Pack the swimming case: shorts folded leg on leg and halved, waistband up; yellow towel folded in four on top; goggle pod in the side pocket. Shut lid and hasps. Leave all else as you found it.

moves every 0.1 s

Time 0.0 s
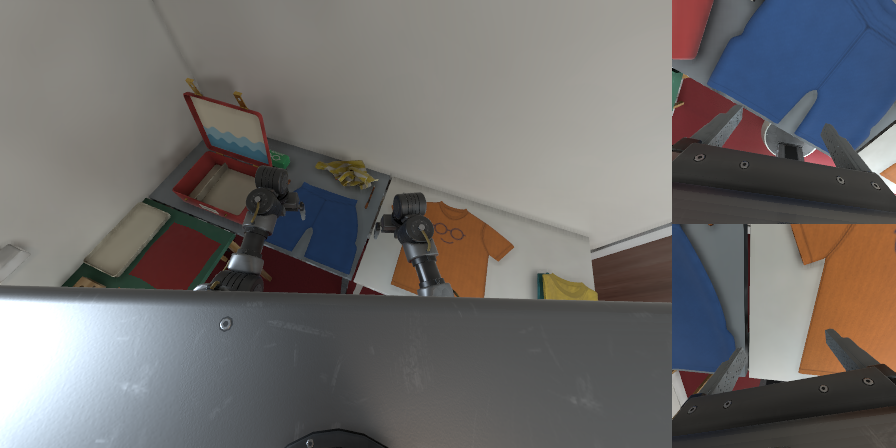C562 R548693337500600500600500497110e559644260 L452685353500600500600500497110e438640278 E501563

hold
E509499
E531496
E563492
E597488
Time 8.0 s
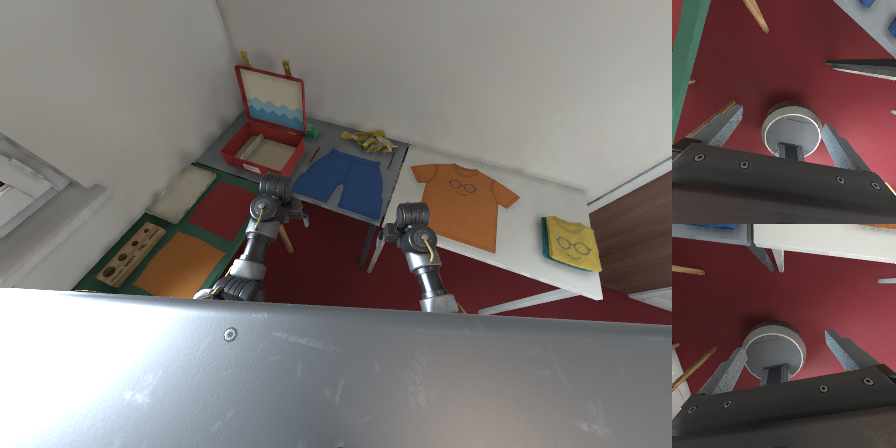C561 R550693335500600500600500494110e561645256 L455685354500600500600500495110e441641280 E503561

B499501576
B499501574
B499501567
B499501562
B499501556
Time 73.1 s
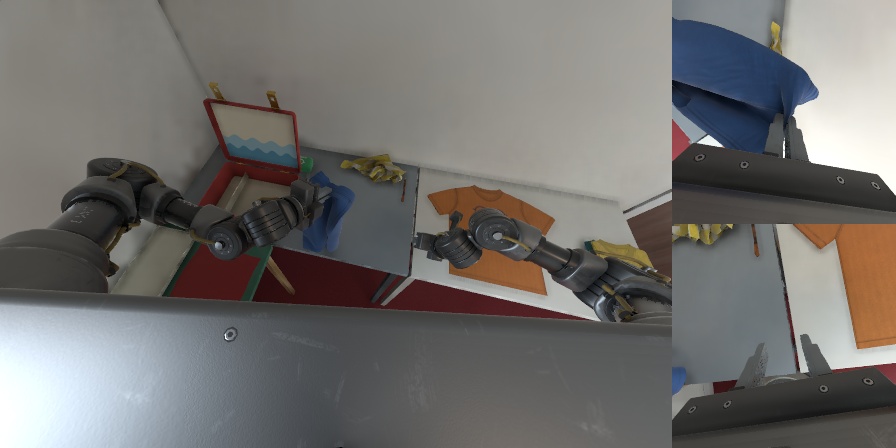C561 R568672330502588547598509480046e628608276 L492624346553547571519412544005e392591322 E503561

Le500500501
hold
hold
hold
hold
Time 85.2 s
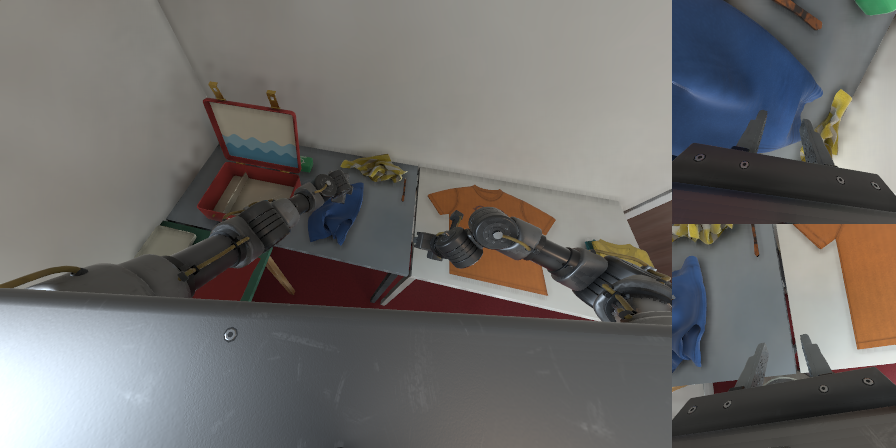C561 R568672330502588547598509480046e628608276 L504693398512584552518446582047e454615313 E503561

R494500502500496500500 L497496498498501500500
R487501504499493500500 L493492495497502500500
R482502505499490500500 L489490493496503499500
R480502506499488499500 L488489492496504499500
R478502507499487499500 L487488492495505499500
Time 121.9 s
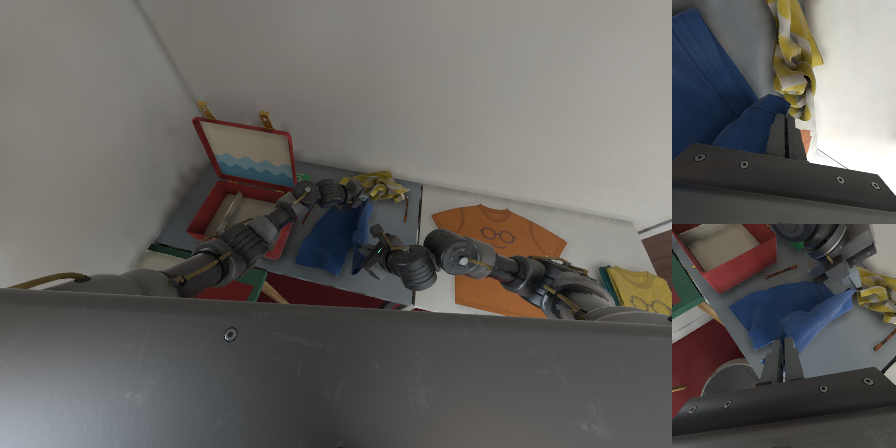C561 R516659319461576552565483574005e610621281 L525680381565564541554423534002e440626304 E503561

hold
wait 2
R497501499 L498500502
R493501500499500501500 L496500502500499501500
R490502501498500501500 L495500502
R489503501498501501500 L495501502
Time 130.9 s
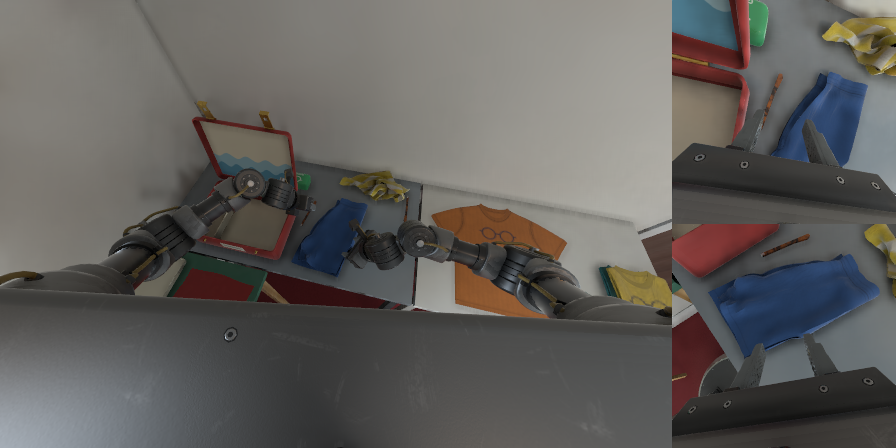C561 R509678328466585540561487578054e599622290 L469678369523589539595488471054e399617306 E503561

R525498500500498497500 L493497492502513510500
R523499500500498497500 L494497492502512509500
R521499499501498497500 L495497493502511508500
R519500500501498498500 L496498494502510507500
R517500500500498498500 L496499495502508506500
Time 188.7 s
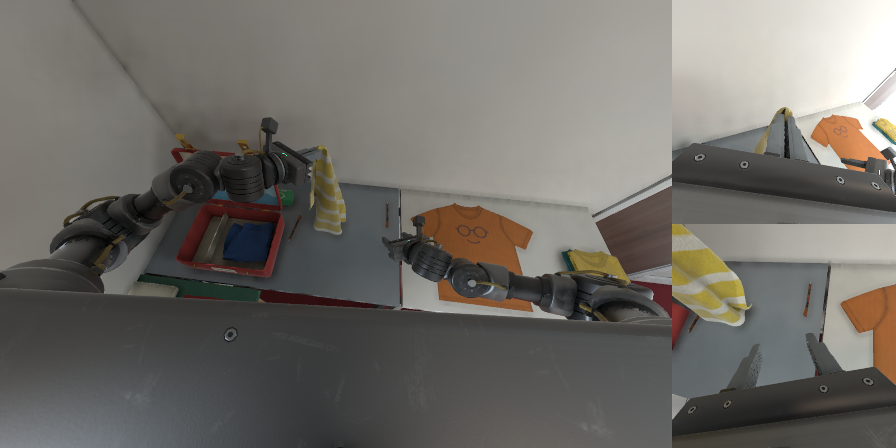C561 R544672334484574565597500524060e624615272 L485606364558536573579496439003e381605306 E503561

L497488506499483489500
L497488507499484489500
L498489506500484490500
L498489507500485490500e553556465
L497491506500486491500
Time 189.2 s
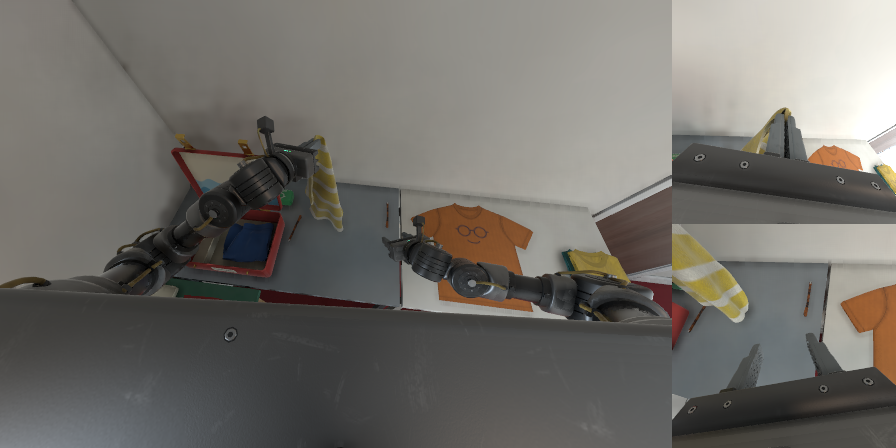C561 R544672334484574565597500524060e624615272 L484601367544529585590480461003e396623297 E503561

L497491507500488492500
L495495507499488493500
L495495507499488494500
L495498507499488494500e596512471
L496499506500489495500e569500484
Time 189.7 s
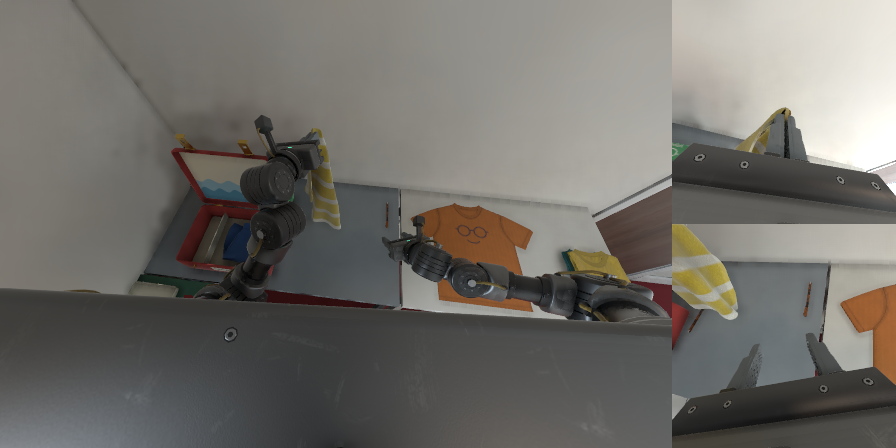C561 R544672334484574565597500524060e623615272 L483599370531526591592469478003e439640279 E503561

L497500505500492497500e540497493
L497500503
hold
hold
hold
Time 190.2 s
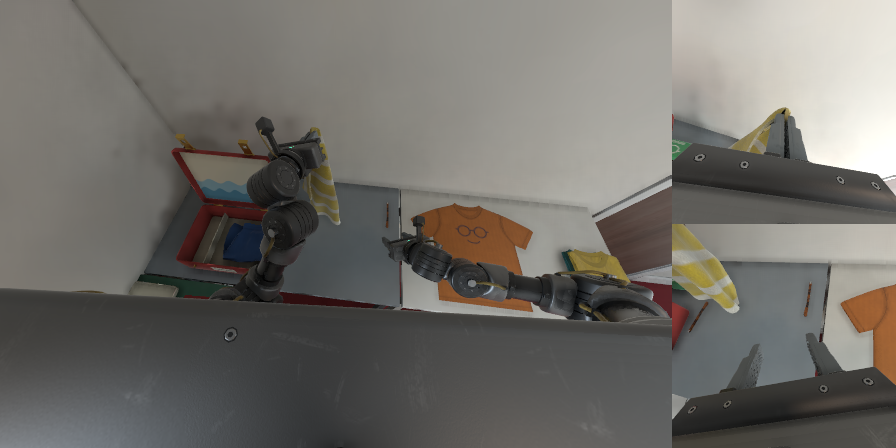C561 R544672334484574565597500524060e624615272 L483599371527526593593467482003e449640277 E503561

L501499500500499499500
hold
hold
L499500500500500500500
hold
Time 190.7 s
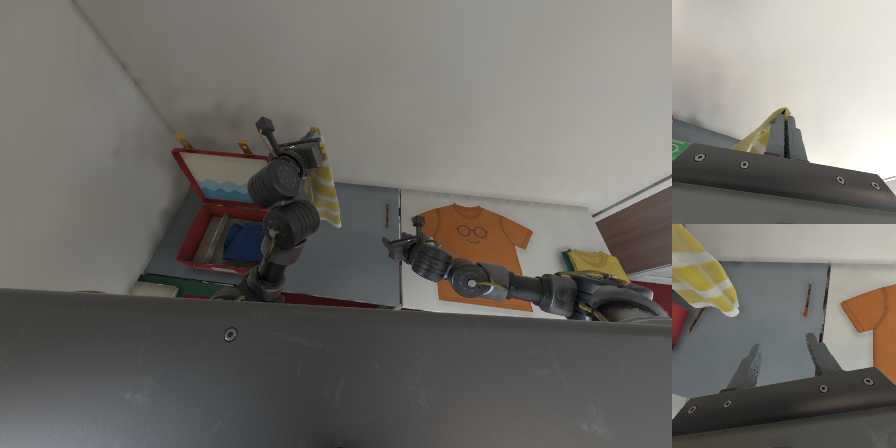C561 R544672334484574565597500524060e624615272 L483599371527526593593467483003e450640277 E503561

hold
hold
hold
hold
hold
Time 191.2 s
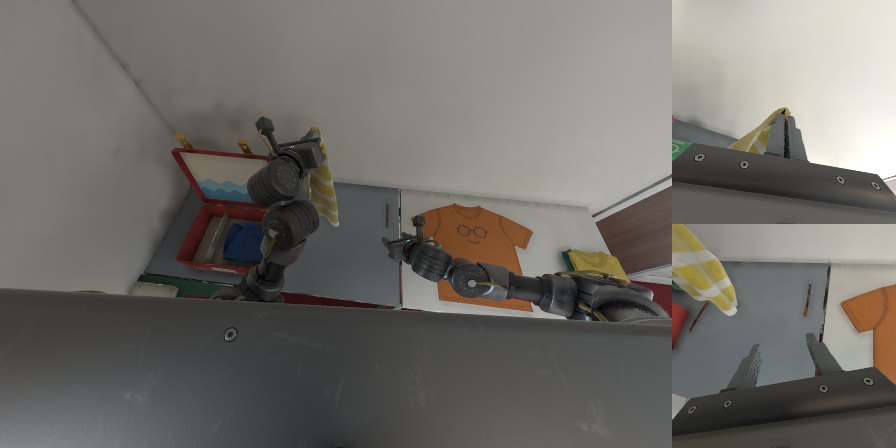C561 R544672334484574565597500524060e624615272 L483599371527526593593467482003e450640277 E503561

hold
hold
hold
hold
hold
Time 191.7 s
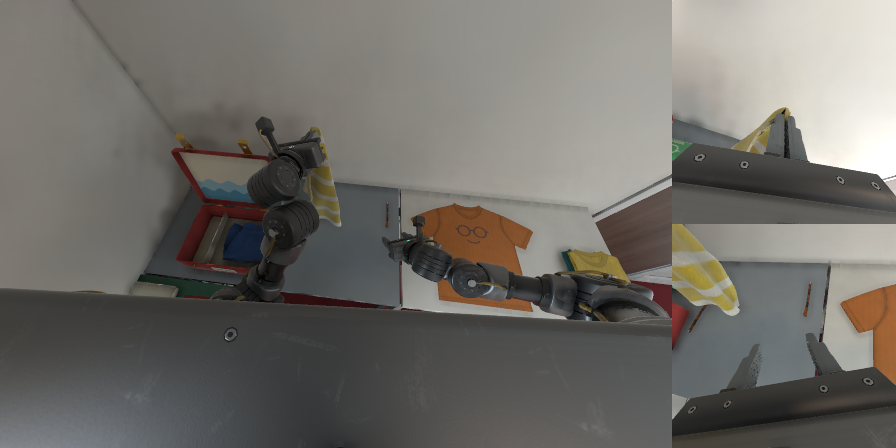C561 R544672334484574565597500524060e624615272 L483599371527526593593467482003e450640277 E503561

hold
hold
hold
hold
hold
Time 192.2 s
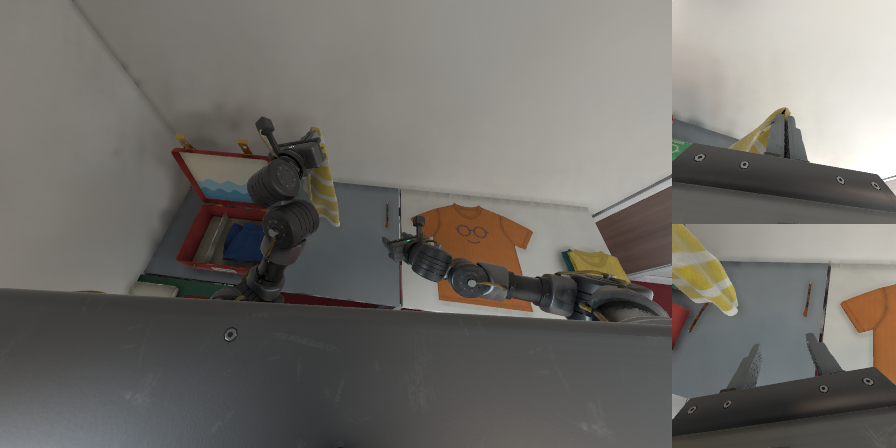C561 R544672334484574565597500524060e624615272 L483599371527526593593467483003e450640277 E503561

hold
hold
hold
hold
hold
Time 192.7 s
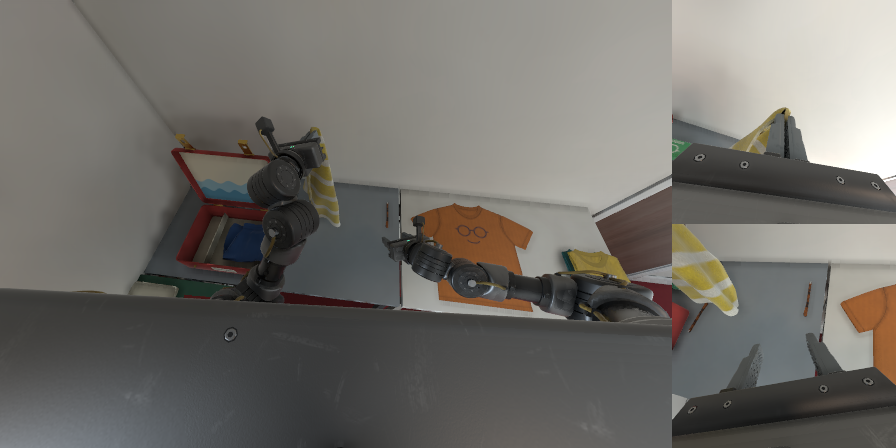C561 R544672334484574565597500524060e624615272 L483599371527526593593467483003e450640277 E503561

hold
hold
hold
hold
hold
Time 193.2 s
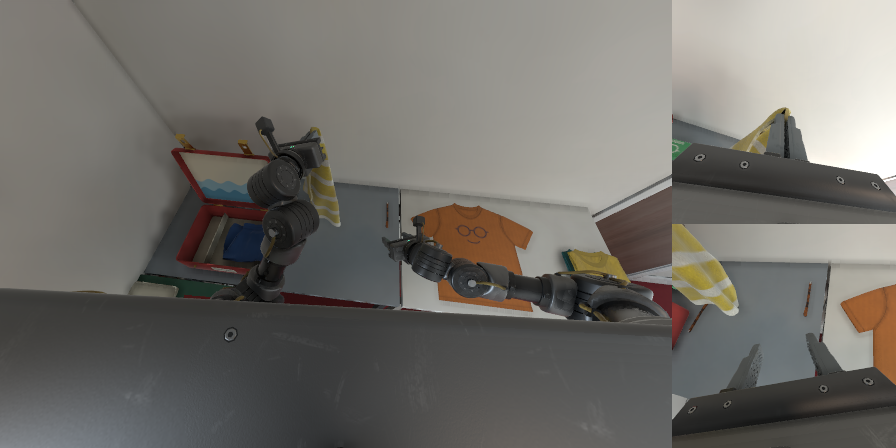C561 R544672334484574565597500524060e624615272 L483599371527526593593467483003e450640277 E503561

hold
hold
hold
hold
hold
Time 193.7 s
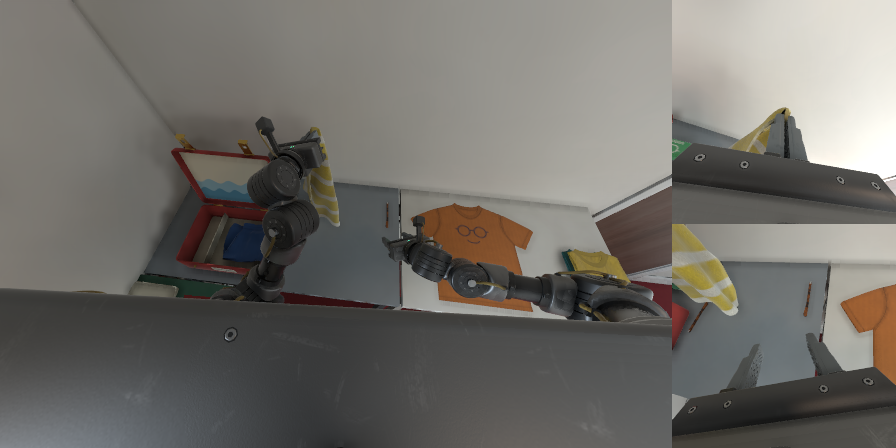C561 R544672334484574565597500524060e624615272 L483599371527526593593467483003e450640277 E503561

hold
hold
hold
hold
hold
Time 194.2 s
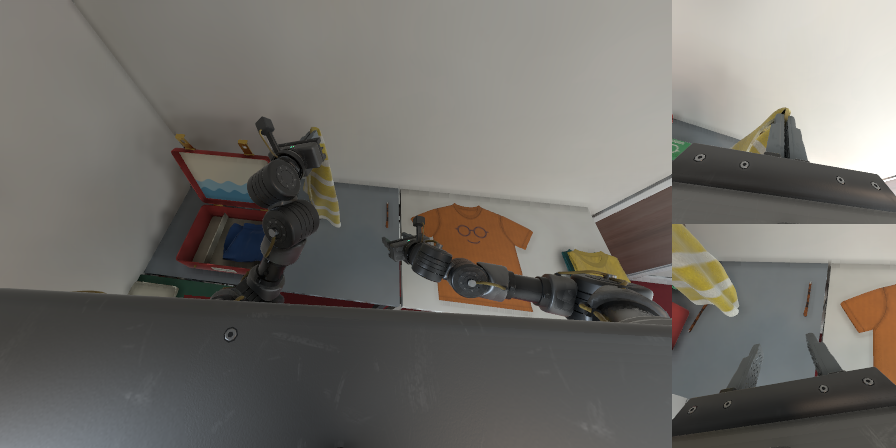C561 R544672334484574565597500524060e624615272 L483599371527526593593467483003e450640277 E503561

hold
hold
R494502501500497500500
R488504502501494500500
R482506503502492500500
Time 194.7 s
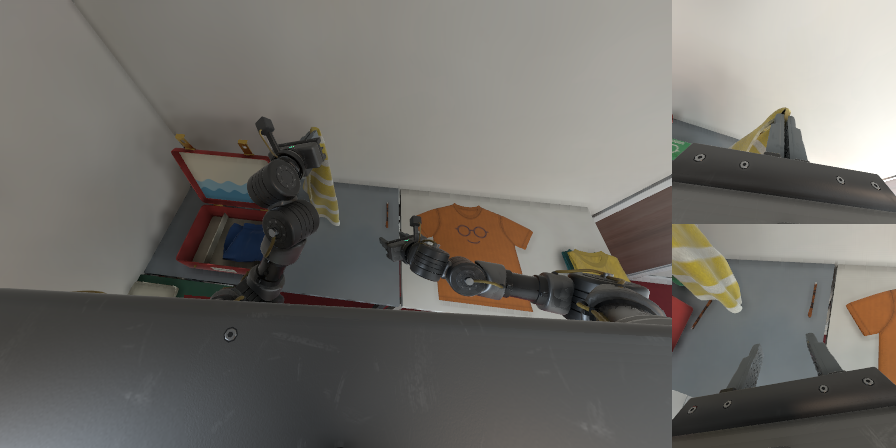C561 R541673335481574565596499529060e623615272 L483599371527526593593467483003e450640277 E503561

R479508503503491499500
R476509503503489499500
R475511503503488499500
R473512504503487499500
R473512505503487499500
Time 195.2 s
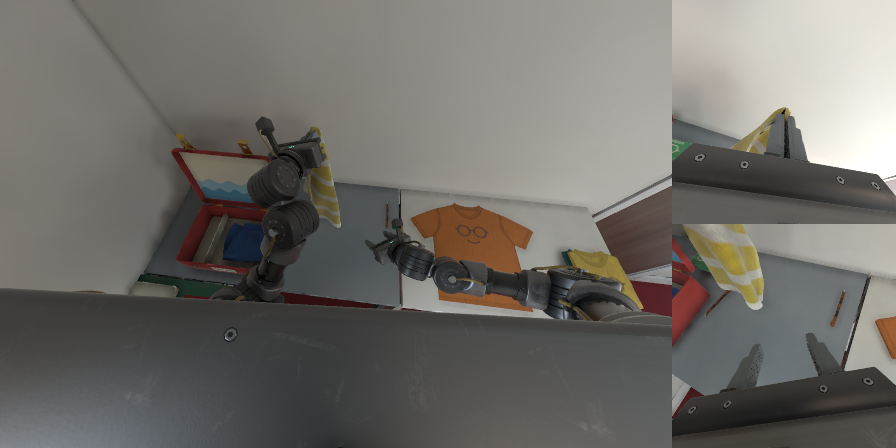C561 R529678337470571564588496547060e617619276 L483599371527526593593467483003e450640277 E503561

R473513506503487500500e486504513
R473514505503487501500e487503513
R474514505503487501500
R476513505503487501500
R478513506503489502500
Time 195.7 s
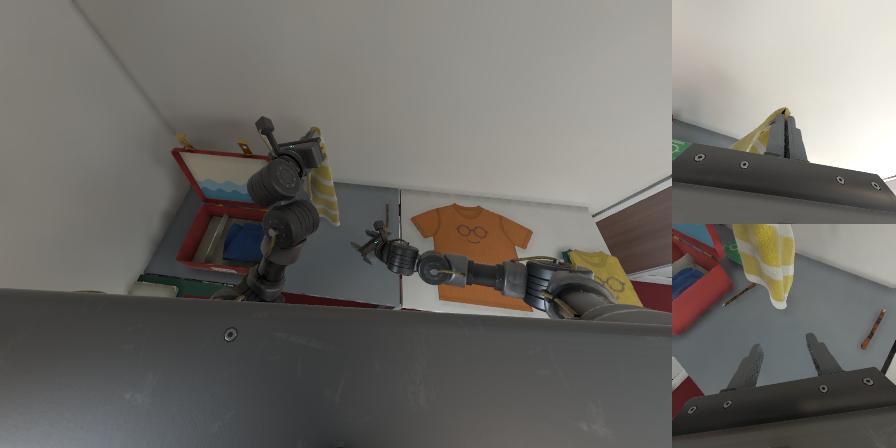C561 R516685340455567559576494565060e610621281 L483599371527526593593467483003e450639277 E503561

R480511505502490502500
R483510505502491502500
R487508504501493501500
R492506502501496501500
hold
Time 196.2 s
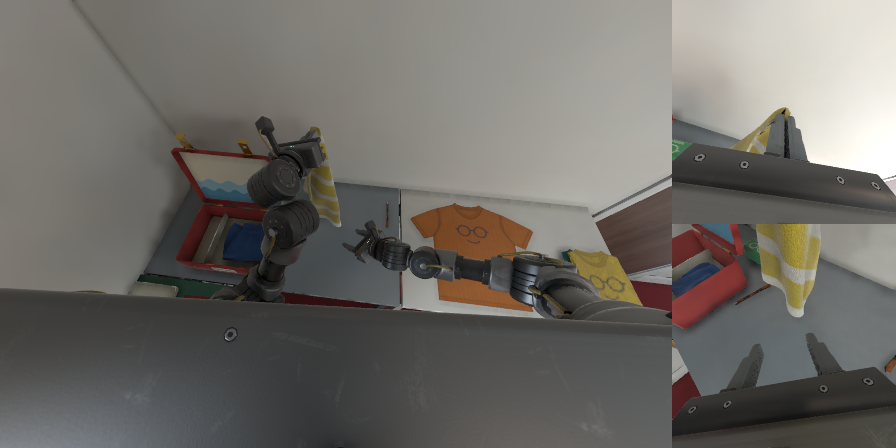C561 R510689342447564555568494573060e605622284 L483599371527526593593467483003e450639277 E503561

R500500500500499500500
hold
hold
hold
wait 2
R500500499
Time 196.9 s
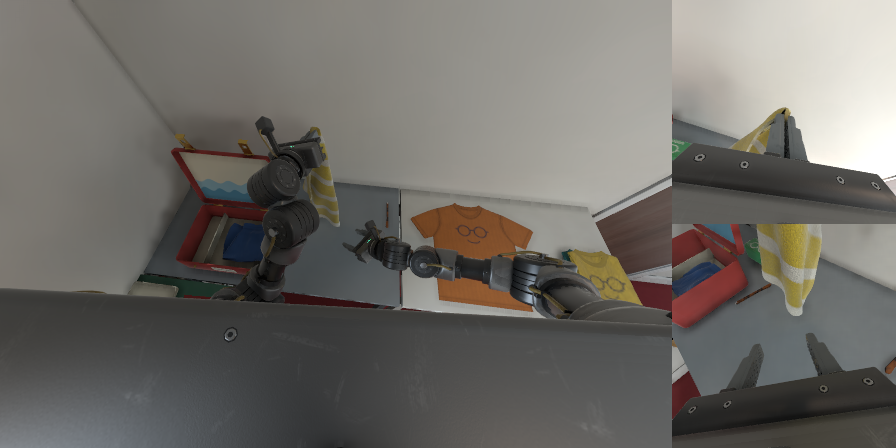C561 R510689342446564555568494573060e605622285 L483599371527526593593467482003e450639277 E503561

hold
hold
hold
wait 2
L500500500499499497500
R501500499 L501500500499499494500
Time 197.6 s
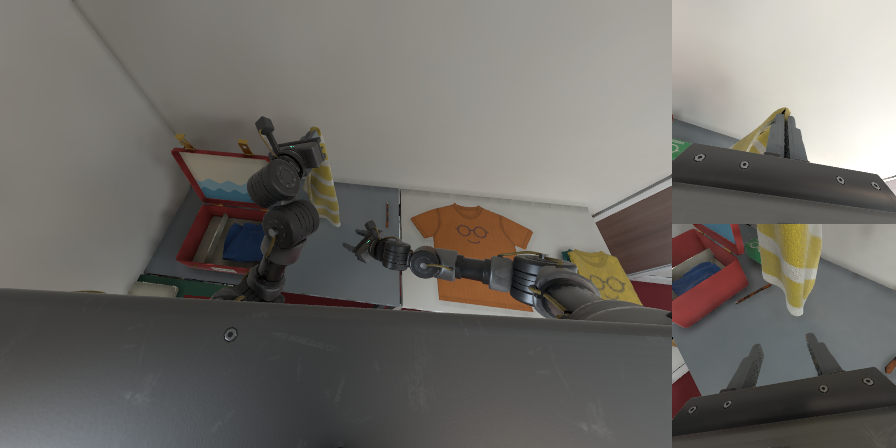C561 R510689342446564555568494573060e605622285 L483599371527526593592466483003e450639277 E503561

R502500499500501500500 L501500500498499492500
R502499498 L501500500498499492500
R502499498 L501499500497498490500
R502499498 L502500500497498490500
R503499498500501500500 L502500500497498489500
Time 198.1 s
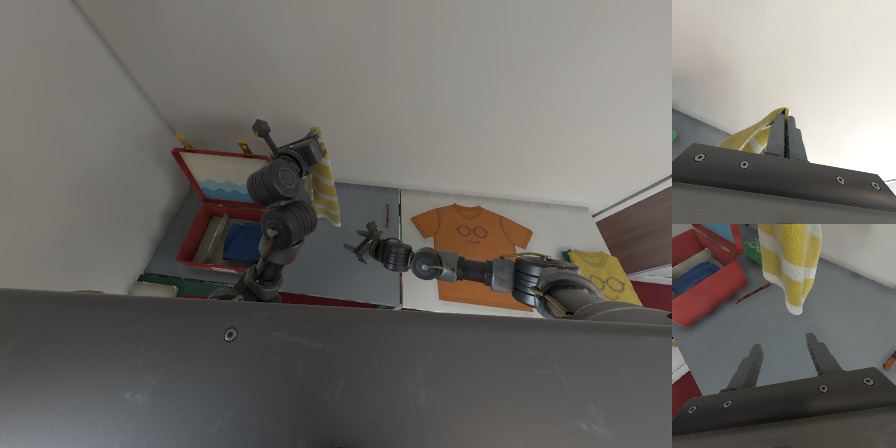C561 R511689341447564555568494573060e606622284 L483599371528525593586451487003e448640277 E503561

R503499498 L502500501497498488500
R503499498 L502499501497498487500
R502499499 L502499500497498486500
R503499498500501500500 L502499500497498486500
R504499498 L502500500496498486500
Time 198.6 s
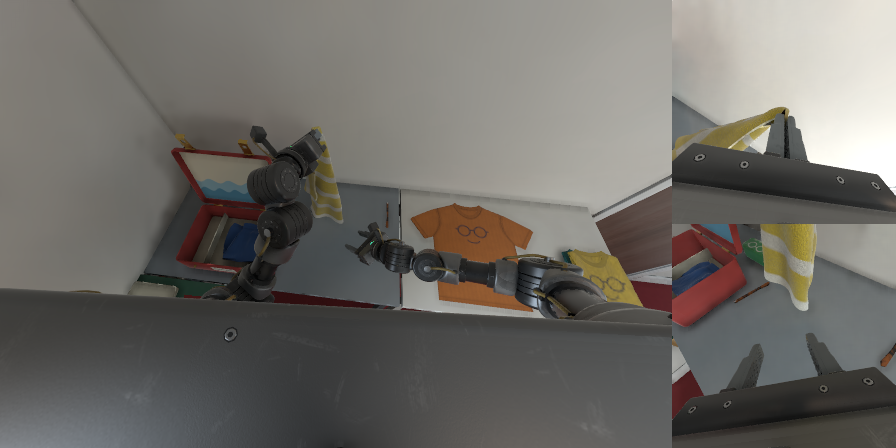C561 R512688340448564556569494572060e607622283 L484599371530524592574433493003e443640278 E503561

R504499497500501500500 L503499500496498485500
R503499497 L503499500496498485500
R503499497500501500500 L503500500496498484500
R503499497 L502500500496497484500e491500500
R504499497500501500500 L502500500496497484500
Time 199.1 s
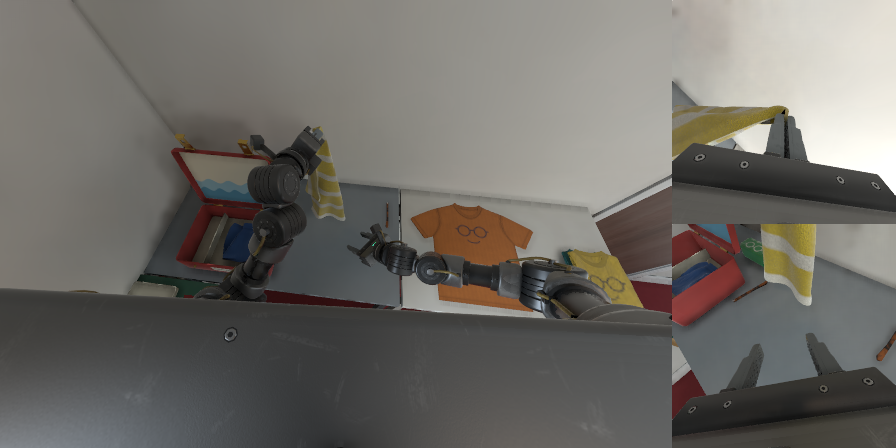C561 R514688339449564557570494571060e609622281 L486599372533523592555416501003e439641278 E503561

R504499497500501500500 L503499500496498484500
R504500497 L504499500496498483500
R504499498500501500500 L503499500496497483500
R504499498e503498500 L503500500495497483500
R504499498500501500500e503498500 L503500500496497484500
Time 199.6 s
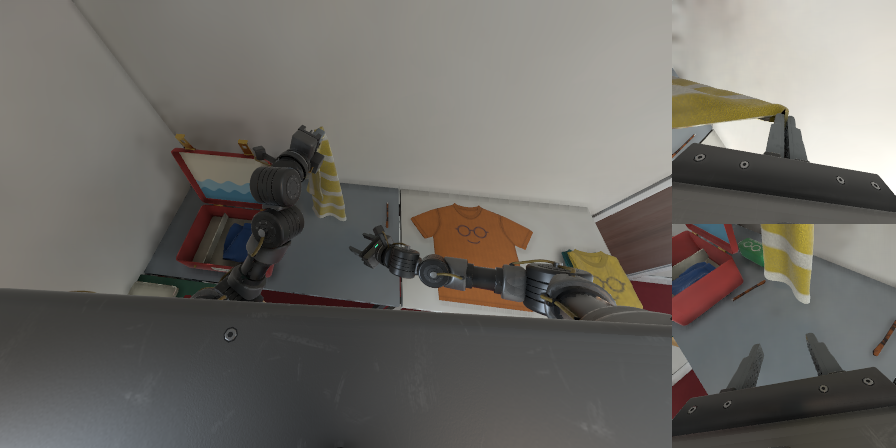C561 R516688337449564557571494570060e611622280 L487599372534520592529405510003e437641277 E503561

R503499497e503499499 L503500500496498484500
R503499497500501500500e503500498 L502500500496498484500
R503499497 L502499500496498485500
R503499498500501500500 L502499500496498485500
R504499498 L503500500496498486500
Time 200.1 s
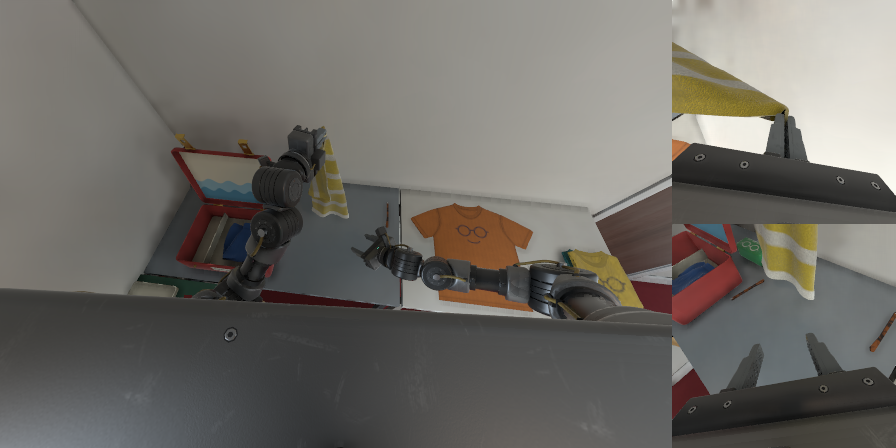C561 R518687336450564558572494569060e612621279 L488599372536517592503402517003e436641276 E503561

R504499498500501500500 L503500500496497486500
R503499498 L502500500497497487500
R502499498 L502499501497498487500
R502499498500501500500 L501499501497498489500
R502499498 L501499501497498489500
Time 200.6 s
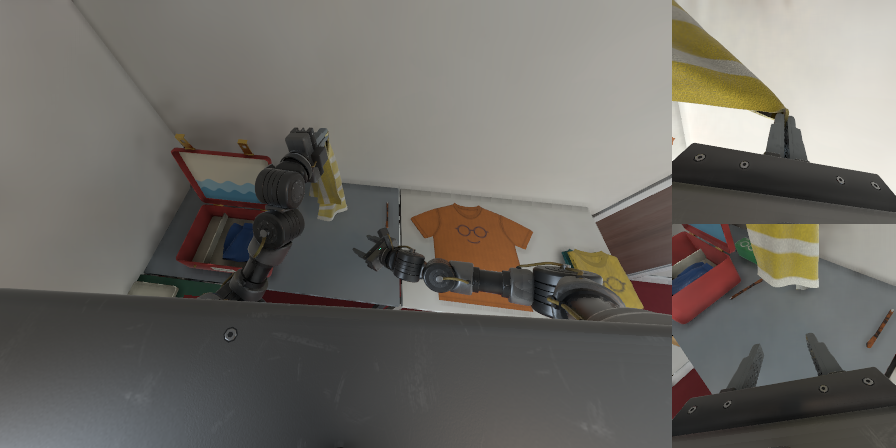C561 R519686335451564559573494568060e613621278 L489599372536515592481405523003e438642274 E503561

R502500498 L502500500498498490500
R503500498 L502500499498499490500
L502500499498499492500
R502499499500501500500 L501500500498499493500
L500500500498499495500
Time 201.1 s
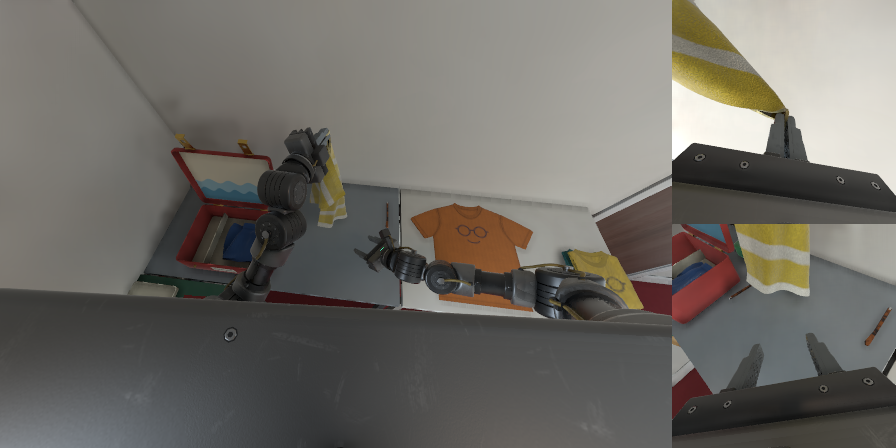C561 R520686334451564559574494567060e614621277 L490599372536514592467409526003e440642273 E503561

L500500500
hold
hold
hold
hold
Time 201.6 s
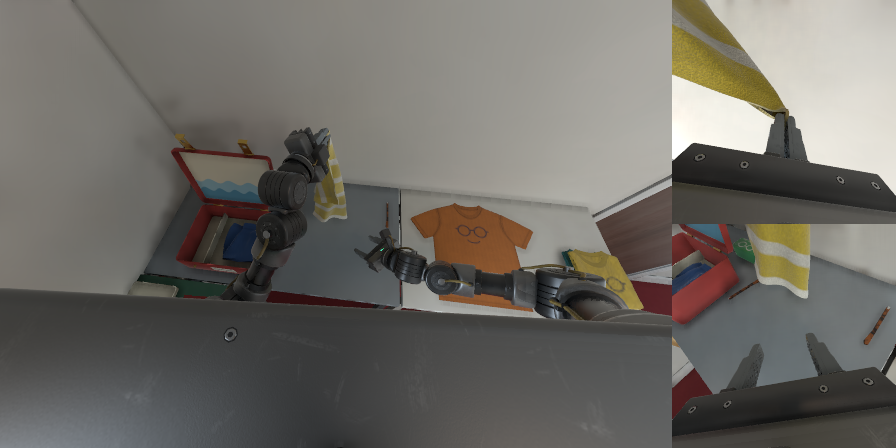C561 R520686334452564559574494567060e614621277 L490599372535514592465410527003e441642273 E503561

hold
hold
hold
hold
hold
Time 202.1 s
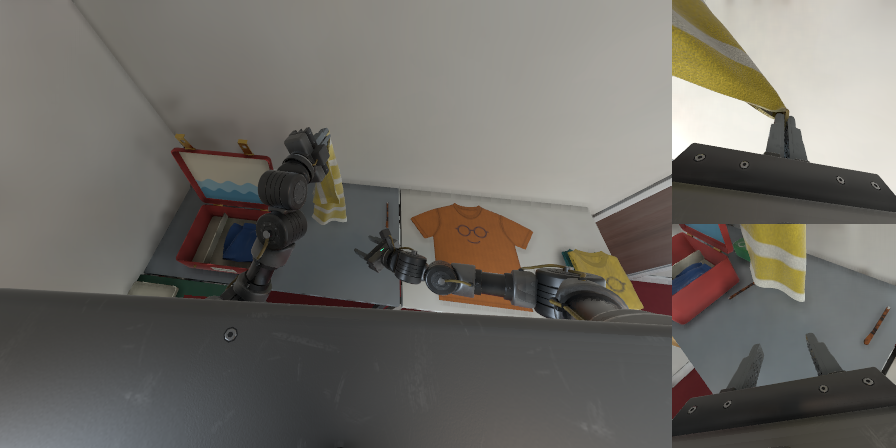C561 R520686334452564559574494567060e614621277 L490599372535514592465410527003e441642273 E503561

hold
hold
hold
hold
hold
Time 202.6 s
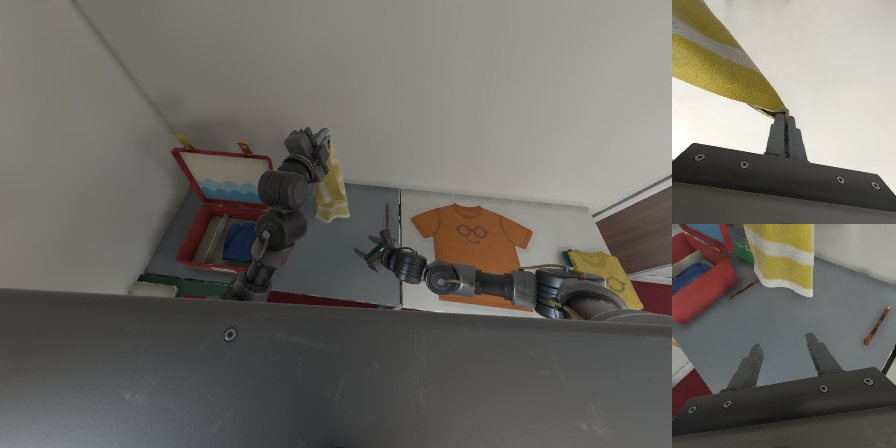C561 R520686334452564559574494567060e614621277 L490599372535514592465410527003e441642273 E503561

hold
hold
hold
hold
hold
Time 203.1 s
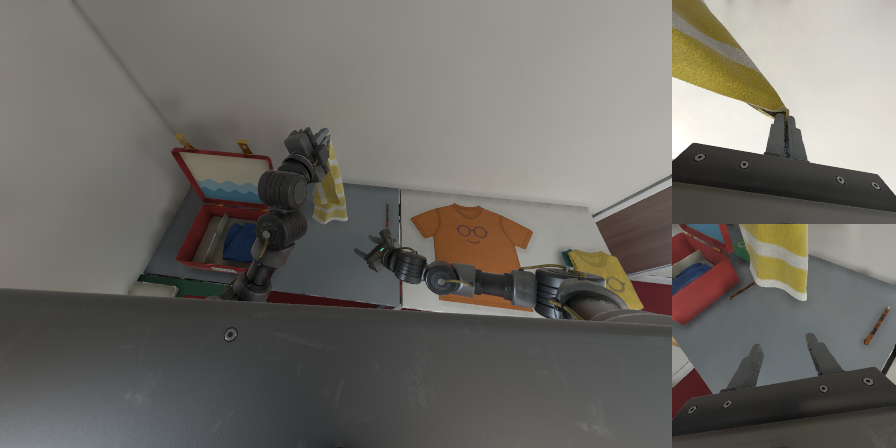C561 R520686334452564559574494567060e614621277 L490599372535514592465410527003e441642273 E503561

hold
hold
hold
hold
hold
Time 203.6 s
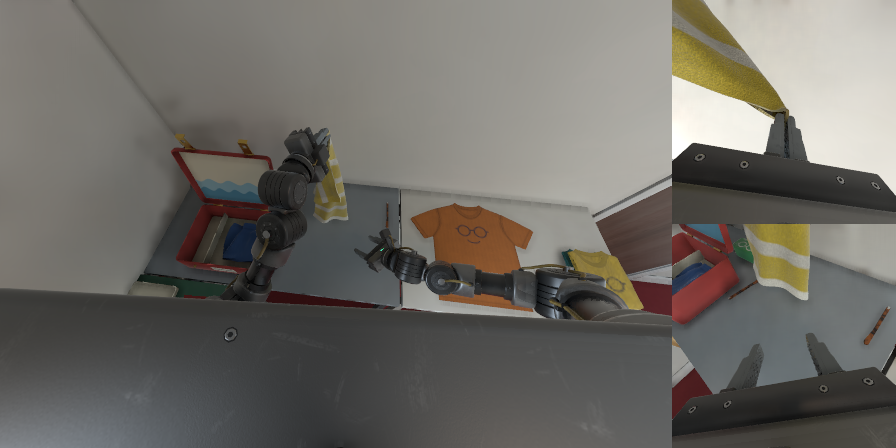C561 R520686334452564559574494567060e614621277 L490599372535514592465410527003e441642273 E503561

hold
hold
hold
hold
hold
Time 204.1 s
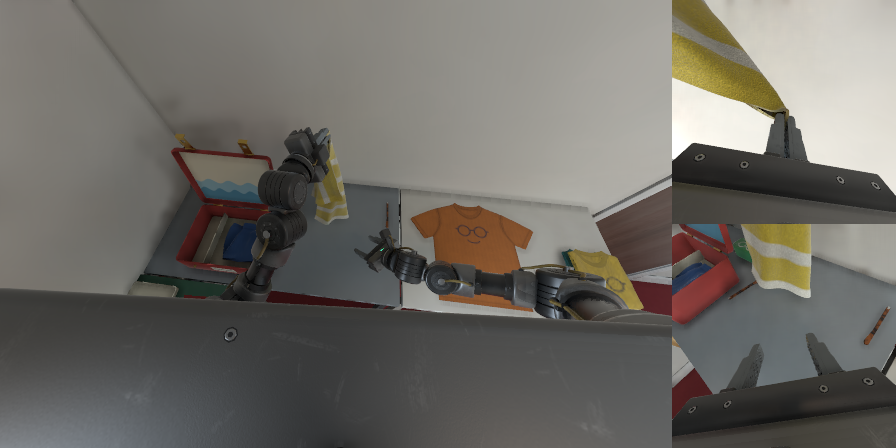C561 R520686334452564559574494567060e614621277 L490599372535514592465410527003e441642273 E503561

hold
hold
hold
hold
hold
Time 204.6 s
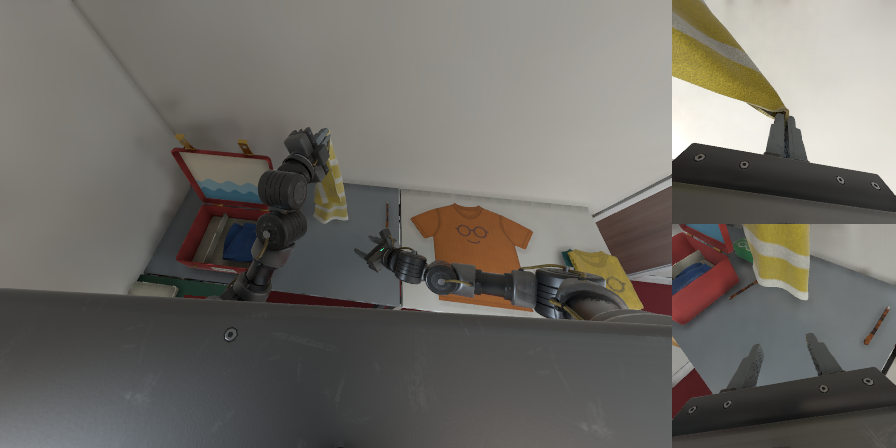C561 R520686334452564559574494567060e614621277 L490599372535514592465410527003e441642273 E503561

hold
hold
hold
hold
hold
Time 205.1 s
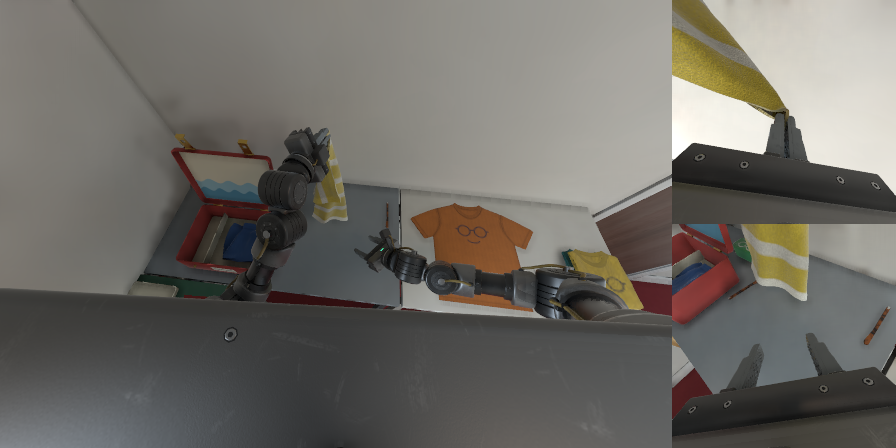C561 R520686334452564559574494567060e614621277 L490599372535514592465410527003e441642273 E503561

hold
hold
hold
hold
hold
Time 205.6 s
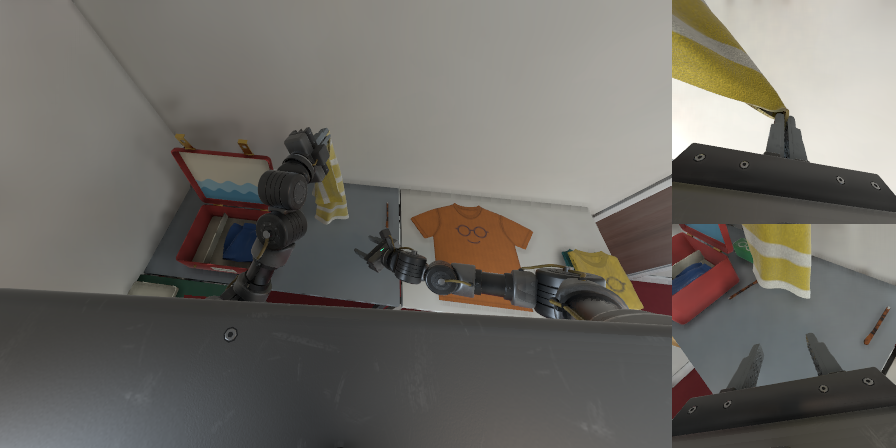C561 R520686334452564559574494567060e614621277 L490599372535514592465410527003e441642273 E503561

hold
hold
hold
hold
hold
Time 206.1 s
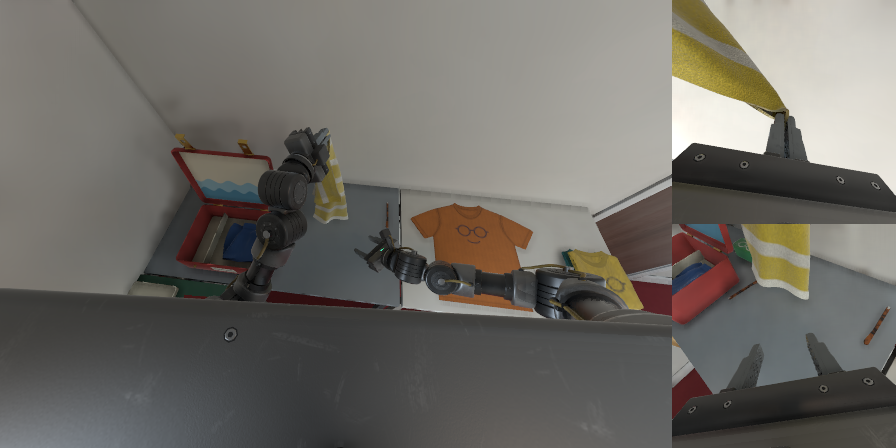C561 R520686334452564559574494567060e614621277 L490599372535514592465410527003e441642273 E503561

hold
hold
hold
hold
hold
L500496500501500499500
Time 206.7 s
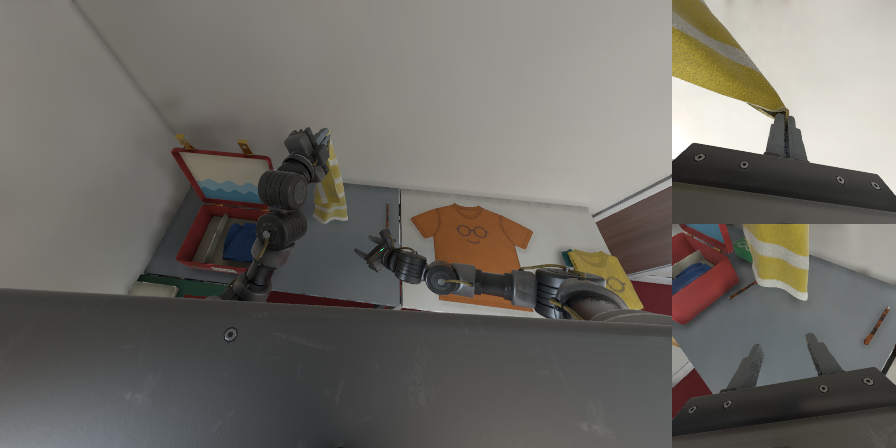C561 R520686334452564559574494567060e614621277 L490599372535514592465410527003e441642273 E503561

L501492501502500499500
L501489501503500499500
L501487501503500499500
L501485501504500498500
L502484501504500498500
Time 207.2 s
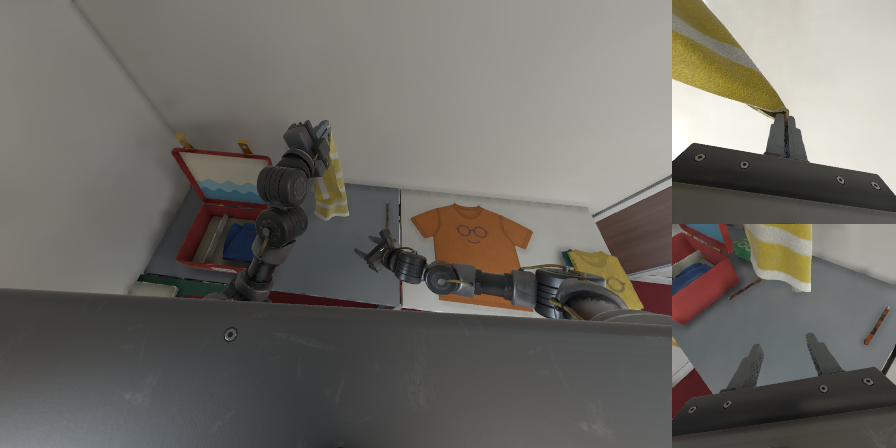C561 R520686334452564559574494567060e614621277 L491593373536508593463410522003e442642274 E503561

L502485501504500498500
L501486501503500499500
L501488501503500499500
L501490501502500499500
L501494500
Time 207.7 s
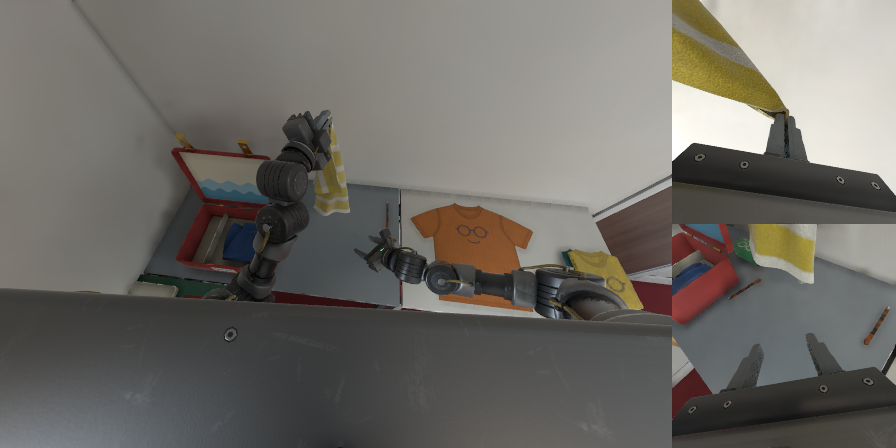C561 R520686334452564559574494567060e614621277 L492587374536504593462409518003e444641277 E503561

L500497500501500499500
hold
hold
hold
hold
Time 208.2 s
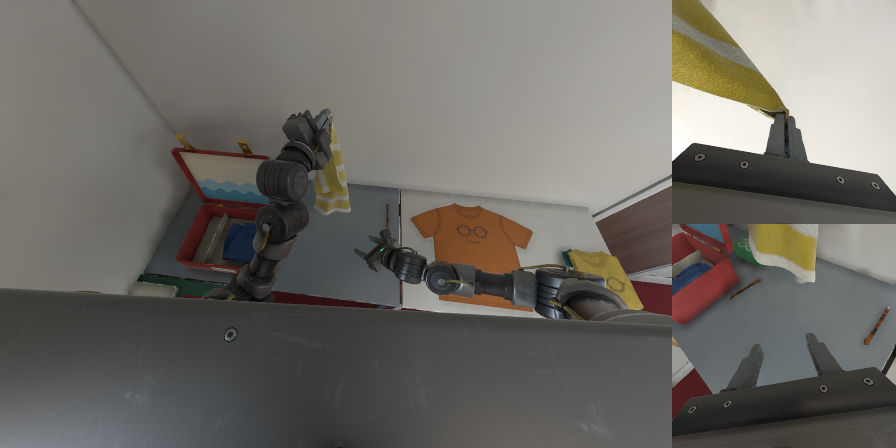C561 R520686334452564559574494567060e614621277 L492587374536503593461410518003e444641277 E503561

hold
hold
hold
hold
hold
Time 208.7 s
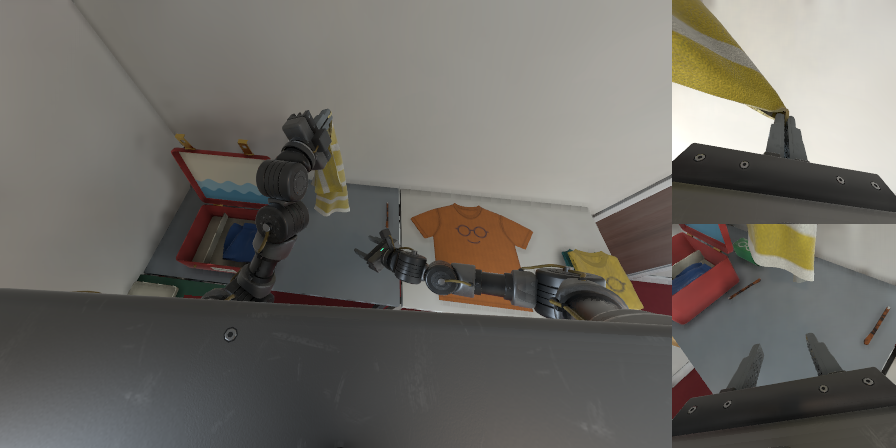C561 R520686334452564559574494567060e614621277 L492587374536503593461410518003e444641277 E503561

hold
hold
hold
hold
hold
